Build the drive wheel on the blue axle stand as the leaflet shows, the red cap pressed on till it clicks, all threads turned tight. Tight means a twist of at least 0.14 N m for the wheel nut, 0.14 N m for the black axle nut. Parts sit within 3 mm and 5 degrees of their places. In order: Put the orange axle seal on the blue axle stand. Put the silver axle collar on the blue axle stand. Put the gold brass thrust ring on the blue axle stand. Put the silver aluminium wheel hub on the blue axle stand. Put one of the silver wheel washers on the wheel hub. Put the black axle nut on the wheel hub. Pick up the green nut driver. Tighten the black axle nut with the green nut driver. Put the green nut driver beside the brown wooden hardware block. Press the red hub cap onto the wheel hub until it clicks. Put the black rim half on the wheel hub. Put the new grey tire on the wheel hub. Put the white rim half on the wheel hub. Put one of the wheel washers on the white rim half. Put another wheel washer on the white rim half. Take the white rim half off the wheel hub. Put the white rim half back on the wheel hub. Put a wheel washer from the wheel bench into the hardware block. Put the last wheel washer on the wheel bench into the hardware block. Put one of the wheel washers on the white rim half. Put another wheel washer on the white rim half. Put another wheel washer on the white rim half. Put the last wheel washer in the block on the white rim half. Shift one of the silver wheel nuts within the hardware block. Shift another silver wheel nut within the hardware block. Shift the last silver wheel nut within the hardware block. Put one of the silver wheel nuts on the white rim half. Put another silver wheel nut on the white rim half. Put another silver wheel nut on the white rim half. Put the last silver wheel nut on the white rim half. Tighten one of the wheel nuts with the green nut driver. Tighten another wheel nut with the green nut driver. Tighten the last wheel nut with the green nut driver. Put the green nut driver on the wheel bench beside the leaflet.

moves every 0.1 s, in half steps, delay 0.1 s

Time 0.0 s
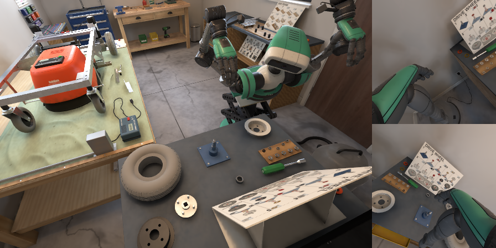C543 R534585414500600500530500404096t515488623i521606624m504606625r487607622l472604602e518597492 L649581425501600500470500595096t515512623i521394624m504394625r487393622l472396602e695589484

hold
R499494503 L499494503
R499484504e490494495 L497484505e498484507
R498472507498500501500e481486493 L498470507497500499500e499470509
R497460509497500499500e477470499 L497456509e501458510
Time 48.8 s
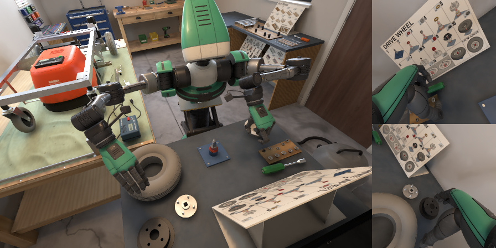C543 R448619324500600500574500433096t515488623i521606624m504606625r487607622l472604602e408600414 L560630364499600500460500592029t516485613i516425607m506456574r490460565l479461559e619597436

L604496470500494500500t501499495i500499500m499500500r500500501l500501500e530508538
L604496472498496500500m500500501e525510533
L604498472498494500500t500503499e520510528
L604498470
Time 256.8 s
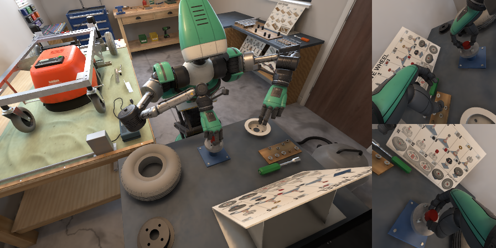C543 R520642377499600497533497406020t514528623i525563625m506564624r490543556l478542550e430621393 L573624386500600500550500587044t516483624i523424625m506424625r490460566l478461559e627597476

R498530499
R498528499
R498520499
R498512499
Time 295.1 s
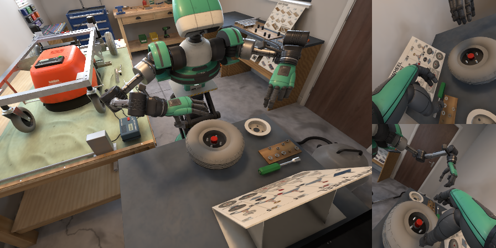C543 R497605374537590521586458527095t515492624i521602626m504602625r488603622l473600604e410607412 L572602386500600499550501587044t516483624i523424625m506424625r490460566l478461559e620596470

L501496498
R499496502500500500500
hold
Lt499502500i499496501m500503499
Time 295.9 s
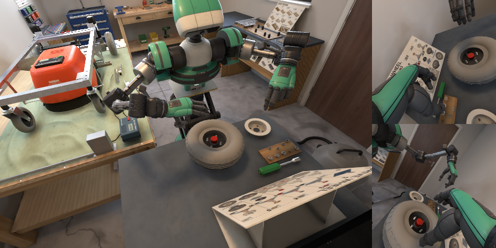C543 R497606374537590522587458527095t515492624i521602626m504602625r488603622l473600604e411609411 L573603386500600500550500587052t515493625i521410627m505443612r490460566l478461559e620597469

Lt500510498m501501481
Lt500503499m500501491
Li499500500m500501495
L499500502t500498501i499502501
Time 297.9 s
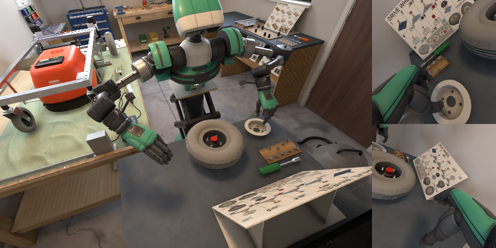C543 R463616340513599498591487460095t515492624i521602626m504602625r488603622l473600604e400601419 L581647411500600499475501597027t515483624i515424625m506457574r490459566l478461559e629608501

R454514447503532512500 L504520511e500498504
R455514447503532512500 L501506503500496500500
R464512458504526511500
R474508471503518508500 L500498500
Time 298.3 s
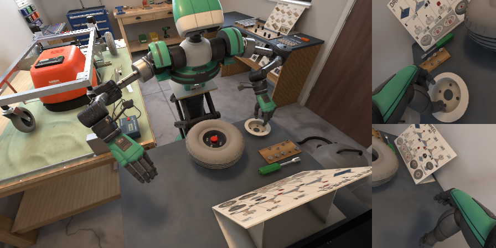C543 R453620329504600499580496440095t515492624i521602626m504602625r488603622l473600604e403600416 L582653413500600500466501594027t515482624i515424625m506457574r490459566l479461559e629608503

R487504485500510504500
hold
hold
hold
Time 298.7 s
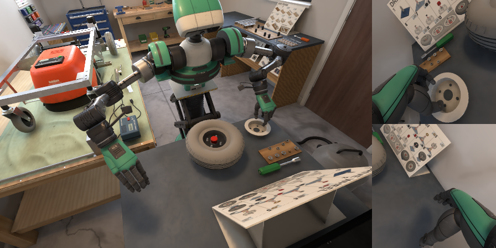C543 R449621325500600500574500433095t515492624i521602626m504602625r488603622l473600604e404600415 L582652413500600500466500594027t515482624i515424625m506457574r490459566l479461559e629608503

L498514499500502500500
L495528498
L495534498500502500500
L496530498
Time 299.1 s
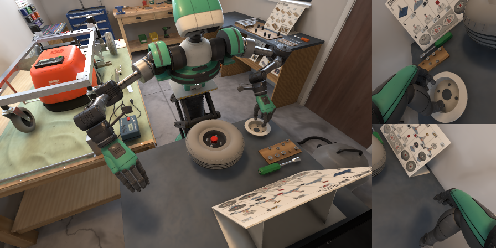C543 R449621325500600500574500433095t515492624i521602626m504602625r488603622l473600604e404600415 L582655413500600500467500594027t515482624i515424625m506456574r490459566l479461559e628609503

L496528498500502500500
L498524499
L500524500
L500520500
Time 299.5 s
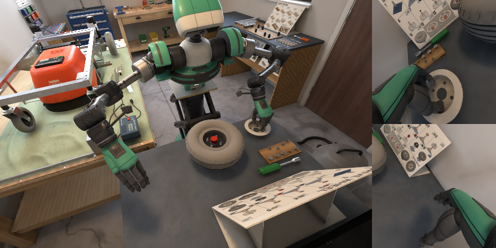C543 R449621325500600500574500433095t515492624i521602626m504602625r488603622l473600604e404600415 L581661413500600500468500595027t515482624i515424625m506457574r490459566l479461559e628611502

L499514502
hold
hold
L500498500
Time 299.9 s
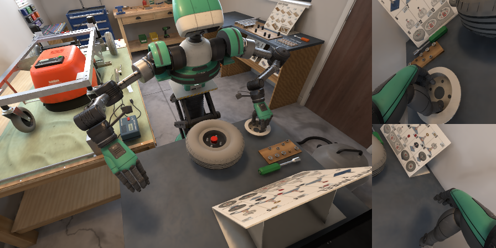C543 R449621325500600500574500433095t515492624i521602626m504602625r488603622l473600604e404600415 L581664413500600500468500595027t515482624i515424625m506456574r490459566l479461559e627612503

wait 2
Lt500506500i500494500
Lt500511500i500489500
Lt500516500i500485500
Lt500517500i500483500
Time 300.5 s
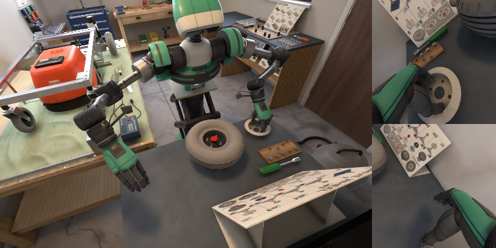C543 R449621325500600500574500433095t515492624i521602626m504602625r488603622l473600604e404600415 L581664413500600500468500595037t515489625i515417626m506456574r490459566l479461559e627612503

Lt500520499i500479498
Lt500526496i500475495
Lt500532492i501471491
Lt500534490i501470490
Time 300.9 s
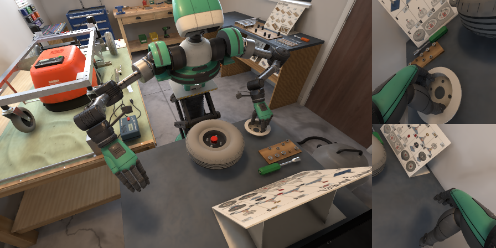C543 R449621325500600500574500433095t515492624i521602626m504602625r488603622l473600604e404600415 L581664413500600500468500595041t516491626i515413627m506456574r490459566l479461559e627612503

Lt500535489i501467489
Lt500536489i500467491
Lt499538488
Lt498540487i501466491
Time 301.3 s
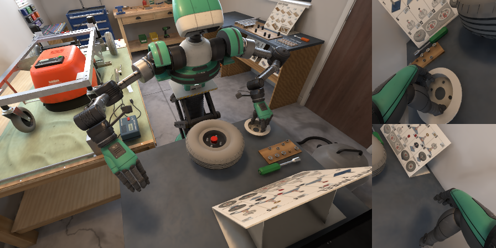C543 R449621326500600500574500433095t515492624i521602626m504602625r488603622l473600604e404600415 L581664413500600499468501595042t517493626i516415627m506456574r490459566l479461559e627612503

R501500498 Lt500541485i501465489
Lt501543483i501462487
Lt503544481i501459485
Lt503545480i501456483
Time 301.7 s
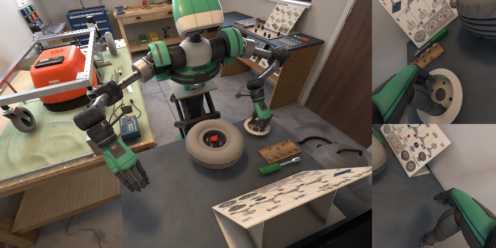C543 R449621325500600500574500433095t515492624i521602626m504602625r488603622l473600604e404600415 L581663413500600498468502595044t515496627i516417629m506456574r490459566l479461559e628612503

Lt503546479i501452481
Lt503546478i501450478
Li500449477
hold
hold
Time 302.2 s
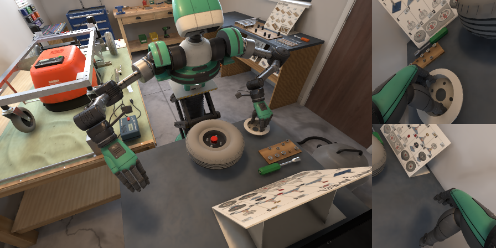C543 R449621325500600500574500433095t515492624i521602626m504602625r488603622l473600604e404600415 L581663413500600498468502595045t516497627i516418629m506456574r490459566l479461559e628612503

Lt502545479
Lt503544479
hold
hold
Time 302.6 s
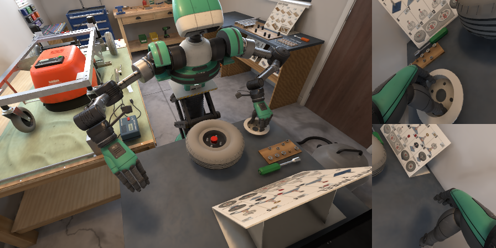C543 R449621325500600500574500433095t515492624i521602626m504602625r488603622l473600604e404600415 L581663413500600498468502595046t516499627i516419629m506456574r490459566l479461559e628612503

hold
hold
Lt503543479
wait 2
Lt503542480
hold
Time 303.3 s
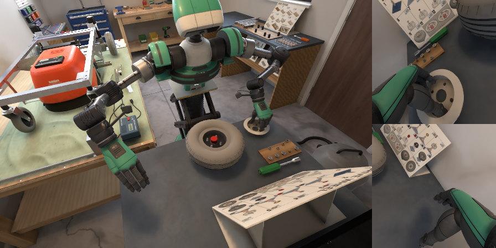C543 R449621325500600500574500433095t515492624i521602626m504602625r488603622l473600604e404600415 L581663413500600498468502595046t517500626i516421629m506457574r490459566l479461559e628612503

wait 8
Lt503543479
hold
hold
hold
hold
Lt503542480
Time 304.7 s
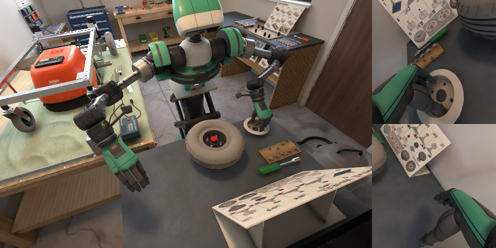C543 R449621325500600500574500433095t515492624i521602626m504602625r488603622l473600604e404600415 L581663413501600498468502595046t517500626i516421629m506457574r490459566l479461559e628612503

Lt503542480
hold
hold
hold
hold
Lt502542480
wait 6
Lt503542479
L502504501
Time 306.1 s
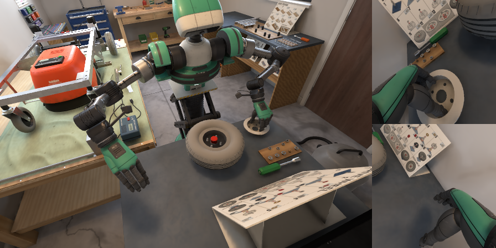C543 R449621325500600500574500433095t515492624i521602626m504602625r488603622l473600604e404600415 L581663413501600498468502595047t516501626i516422629m506456574r490459566l479461559e628612503

hold
hold
hold
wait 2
Lt502541480
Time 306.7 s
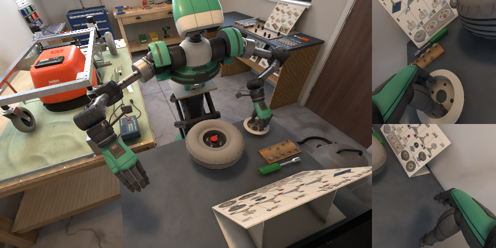C543 R449621325500600500574500433095t515492624i521602626m504602625r488603622l473600604e404600415 L581663413500600499468502595047t516501626i516422629m506456574r490459566l479461559e628612503

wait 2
Lt503540481
hold
L500502500t503539482
L501500498
L501498498
L500492500
L500476500
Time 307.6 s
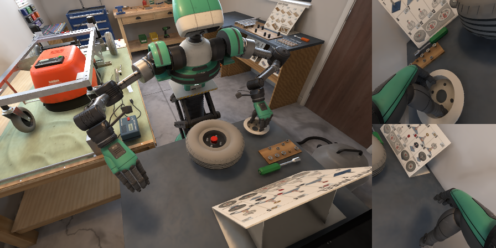C543 R449621325500600500574500433095t515492624i521602626m504602625r488603622l473600604e404600415 L581663413500600499468501595047t517501626i516422629m506456574r490459566l479461559e628612503

L495454496t502540481
L486434492t502541481i500444477
L474420484
L463410475502500501500e495494432
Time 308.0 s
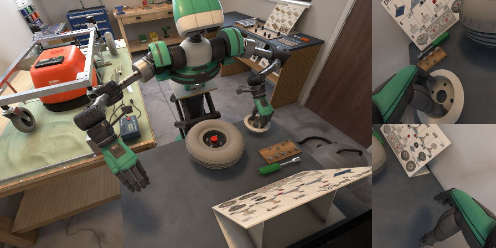C543 R449621325500600500574500433095t515492624i521602626m504602625r488603622l473600604e404600415 L580655412500600500467500595047t516501626i516422629m506456574r490459566l479461559e628611501

L453406468t502541481e489494412
L446406463e480492402
L441412461500498500500
L432422455
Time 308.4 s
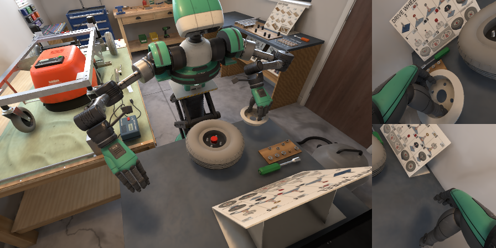C543 R449621325500600500574500433095t515492624i521602626m504602625r488603622l473600604e404600415 L571637406500600500467500594046t516500626i516421629m506456574r490459566l479461559e625610485

L422436448t502541481
L414454442t502541480i499445477
L409472438t502541480e434474401
L407486437e435458414
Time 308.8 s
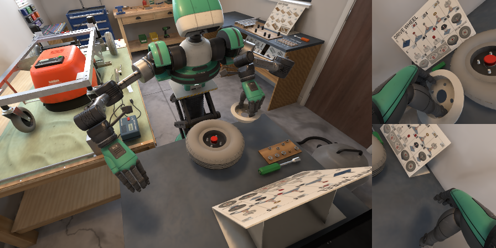C543 R449621325500600500574500433095t515492624i521602626m504602625r488603622l473600604e404600415 L555624396500600500466500594047t516501626i516422629m506456574r490459566l479461559e613607462

L407492437t502542479e431462424
L407496437499498502500e421476430
L411504439t502541479e420482438
L421514446e434474456
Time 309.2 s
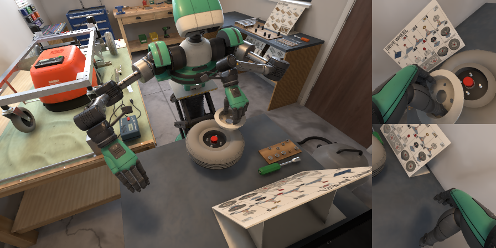C543 R449621325500600500574500433095t515492624i521602626m504602625r488603622l473600604e404600415 L535622384501600501466499594047t516501626i516422629m506456574r490459566l479461559e598600446

L440526458t501541480e450480469
L465534476t501540480i500444477
L487542490t501540481
L499540497t502540481
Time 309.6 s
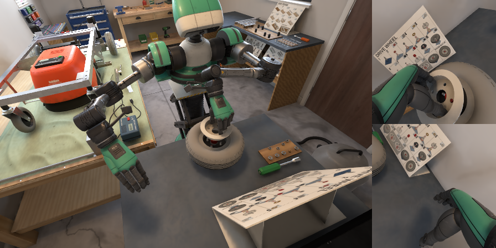C543 R449621325500600500574500433095t515492624i521602626m504602625r488603622l473600604e404600415 L522627375501600501465500594047t516501626i516422629m506456574r490459566l479461559e586597439

L502532501
Li500445477
L500502500
Lt502540481
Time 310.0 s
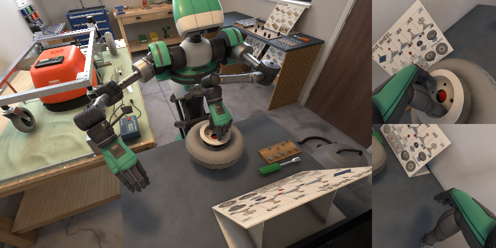C543 R449621325500600500574500433095t515492624i521602626m504602625r488603622l473600604e404600415 L522634375500600500465500594047t516501626i516421629m506456574r490459566l479461559e586601440

hold
Li500445477
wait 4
Lt502539482
hold
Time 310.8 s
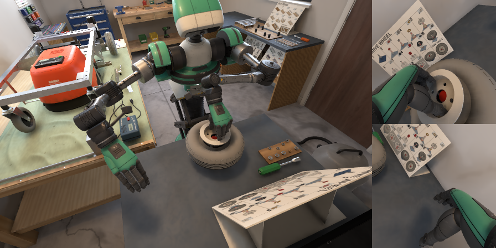C543 R449621325500600500574500433095t515492624i521602626m504602625r488603622l473600604e404600415 L522634375500600500465500594047t516501626i516421629m506456574r490459566l479461559e586601440

hold
hold
hold
Li499445477
Lt502540481i499445477
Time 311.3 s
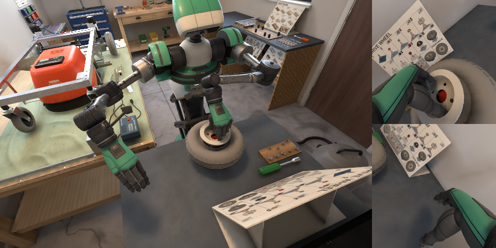C543 R449621325500600500574500433095t515492624i521602626m504602625r488603622l473600604e404600415 L522634375500600500465500594047t516500626i516421629m506456574r490459566l479461559e586601440

Lt503540481
hold
hold
hold
Lt502540481i500445477
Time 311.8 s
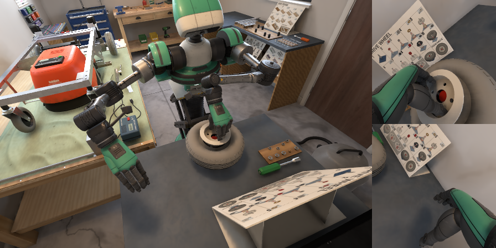C543 R449621325500600500574500433095t515492624i521602626m504602625r488603622l473600604e404600415 L522634375500600500465500594047t517500626i516421629m506456574r490459566l479461559e586601440

Lt501539482i500445477
hold
hold
Lt501539482i500445477
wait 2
Lt500539482
hold
Lt500538483
hold
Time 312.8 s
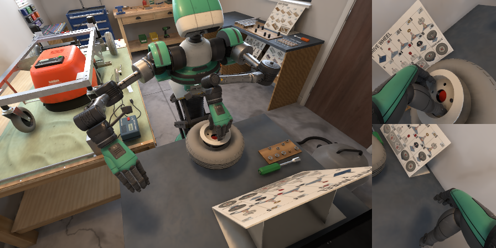C543 R449621325500600500574500433095t515492624i521602626m504602625r488603622l473600604e404600415 L522634375500600500465500594046t516500626i516421629m506456574r490459566l479461559e586601440

L499500502496498498500
L498502504491496496500
L498506504489498495500
L501510503
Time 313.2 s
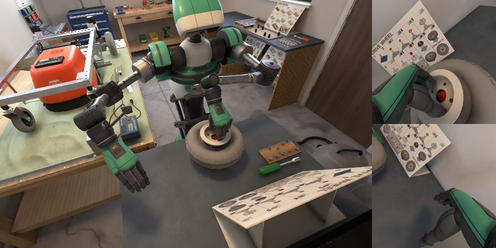C543 R449621325500600500574500433095t515492624i521602626m504602625r488603622l473600604e404600415 L522634375501600497464503593046t515499626i516420629m506456574r490459566l479461559e586601440

L501514503497500501500t501540482
L499514502
L500510500
hold
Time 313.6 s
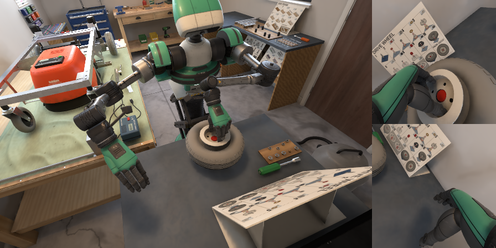C543 R449621325500600500574500433095t515492624i521602626m504602625r488603622l473600604e404600415 L521637375502600494464506593046t515499626i516420629m506456574r490459566l479461559e587603440

L500498500
Lt502540481
hold
Lt502540482
hold
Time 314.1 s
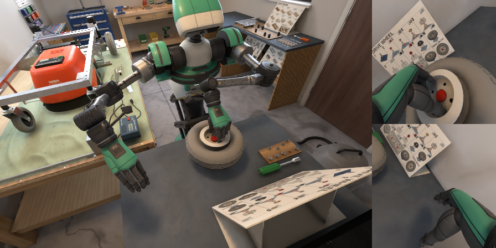C543 R449621325500600500574500433095t515492624i521602626m504602625r488603622l473600604e404600415 L521638375502600494464506593046t515500626i516421629m506456574r490459566l479461559e587603440

hold
hold
L500502500
L500508500t502541481
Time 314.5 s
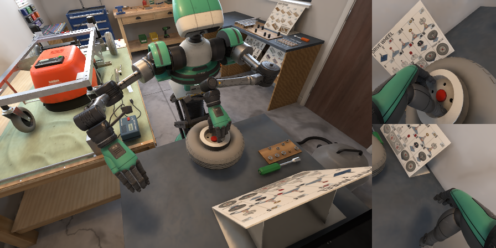C543 R449621325500600500574500433095t515492624i521602626m504602625r488603622l473600604e404600415 L521638375502600494464506593046t515499626i516420629m506456574r490459566l479461559e587603440

L500512500
L500510500
Li499445477
L500502500
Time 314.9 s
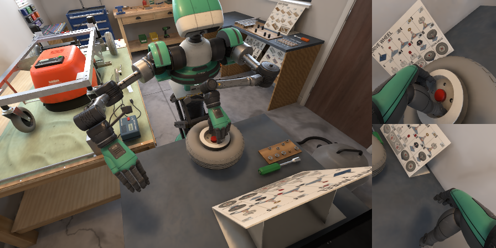C543 R449621325500600500574500433095t515492624i521602626m504602625r488603622l473600604e404600415 L521640375502600494464506593046t516500626i516421629m506456574r490459566l479461559e587604440

hold
Lt503540481
hold
hold
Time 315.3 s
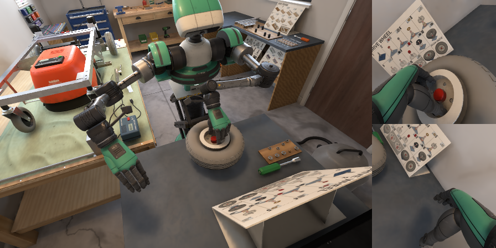C543 R449621325500600500574500433095t515492624i521602626m504602625r488603622l473600604e404600415 L521640375502600494464506593046t516500626i516421629m506456574r490459566l479461559e587604441

hold
L502498501t503540482
L502504501t503539482
L500510500i500445477
L500514500t502540481
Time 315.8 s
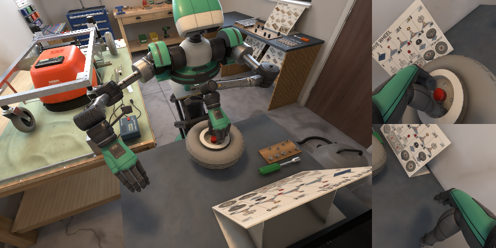C543 R449621325500600500574500433095t515492624i521602626m504602625r488603622l473600604e404600415 L521641375502600494464506593046t516500626i516421629m506456574r490459566l479461559e587605441

L500512500t502540481
hold
hold
hold
